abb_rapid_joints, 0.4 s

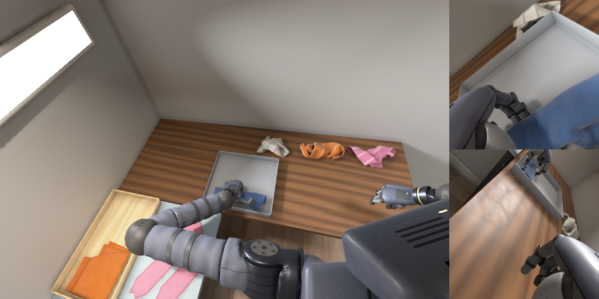R joints 73 70 -94 119 98 -37 -50, 431 -193 82, 18 6 -98, 11 99 8, 24, tips 15 20 124, 15 74 125, 6 44 74, -10 41 66, -21 39 60. L joints 45 89 -83 125 21 -37 73, 414 376 27, 5 0 -100, -100 0 -5, 45, tips 15 -16 125, 24 -77 125, 7 -76 125, -10 -43 56, -22 -42 51. Torso joints 671. Base. Camera -27 213 972, 58 24 -78, 21 -97 -14
T_ROB_R: MoveAbsJ [72.9,70.1,-93.9,118.7,98.5,-37.2,-49.6], vmax, fine, tool0;
T_ROB_R: g_MoveTo 24.3;
T_ROB_R: Set_thumb [14.9,19.6,124.3];
T_ROB_R: Set_index [15.4,74.0,125.1];
T_ROB_R: Set_middle [5.8,43.8,74.3];
T_ROB_R: Set_ring [-9.7,40.5,66.0];
T_ROB_R: Set_little [-21.0,38.7,60.0];
T_ROB_L: MoveAbsJ [45.1,89.3,-82.6,124.7,20.8,-37.1,73.2], vmax, fine, tool0;
T_ROB_L: g_MoveTo 45.5;
T_ROB_L: Set_thumb [15.0,-15.9,124.6];
T_ROB_L: Set_index [23.8,-76.6,125.3];
T_ROB_L: Set_middle [6.7,-76.1,124.9];
T_ROB_L: Set_ring [-9.9,-43.2,56.3];
T_ROB_L: Set_little [-21.8,-42.1,51.2];
Set_torso [670.9];
Set_base [0.0,0.0,0.0];

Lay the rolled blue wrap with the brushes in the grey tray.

T_ROB_R: g_MoveTo 24.5;
T_ROB_R: Set_thumb [15.0,19.4,124.3];
T_ROB_R: Set_index [15.3,74.1,125.1];
T_ROB_R: Set_middle [5.7,43.8,74.3];
T_ROB_R: Set_ring [-9.7,40.7,65.5];
T_ROB_R: Set_little [-20.8,38.6,60.0];
T_ROB_L: MoveAbsJ [45.1,89.3,-82.5,124.7,20.8,-37.2,73.2], vmax, fine, tool0;
T_ROB_L: g_MoveTo 30.7;
T_ROB_L: Set_thumb [16.8,-38.2,120.5];
T_ROB_L: Set_index [22.6,-65.4,123.4];
T_ROB_L: Set_middle [6.1,-66.9,122.9];
T_ROB_L: Set_ring [-10.1,-43.1,56.3];
T_ROB_L: Set_little [-21.3,-41.5,51.4];
